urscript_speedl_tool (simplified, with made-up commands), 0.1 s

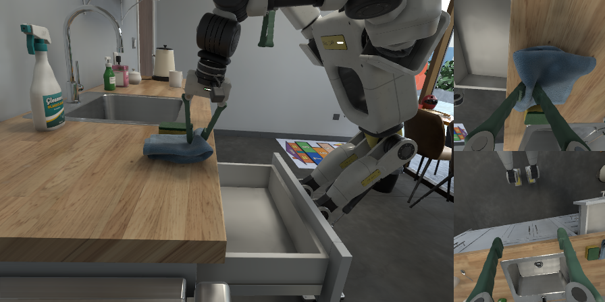R 150 -30 1184, 0 100 0, 8 0 -100, 124. L -59 217 675, -16 97 19, -98 -14 -11, 10. Camera 1164, 3 34 94, 100 -8 0

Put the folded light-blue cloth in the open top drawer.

right: speedl(in_tool([0.000, 0.000, 0.000, 0.00, 0.00, 0.00]), a=5)
right: rq_move(0)
left: speedl(in_tool([-0.040, 0.094, -0.189, -0.10, 0.06, -0.25]), a=5)
left: rq_move(243)
